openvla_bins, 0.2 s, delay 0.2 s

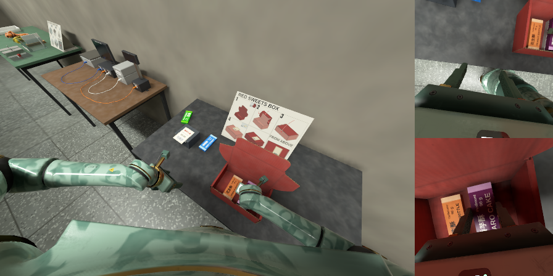R 203 265 676, 25 28 93, 82 44 -36, 51. L -146 176 594, 27 32 91, 76 51 -40, 72. Base. Head 5 51. Camera 1536, 0 -63 -78

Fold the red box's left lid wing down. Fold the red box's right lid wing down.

127 120 116 128 128 128 168 131 119 126 118 114 104 168 128 128 128 128 128
